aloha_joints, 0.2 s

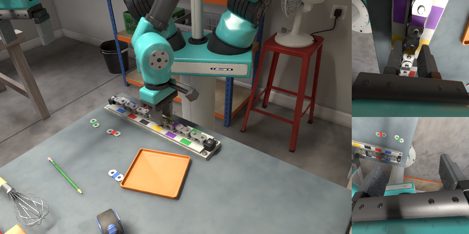R joints -8 26 92 -22 67 17, 623 -298 301, 0 0 -100, 0 -100 0, 94. L joints -28 49 111 -33 34 122, 564 -13 51, 1 0 -100, 90 -44 1, 30. Camera 1167 193 528, -77 -21 -61, -21 97 -7
[-0.484, 0.861, 1.933, -0.580, 0.588, 2.121, 0.32, -0.131, 0.448, 1.600, -0.379, 1.168, 0.294, 1.00]

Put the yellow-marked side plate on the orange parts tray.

[-0.484, 0.861, 1.933, -0.580, 0.588, 2.121, 0.23, -0.131, 0.448, 1.601, -0.379, 1.168, 0.294, 1.00]
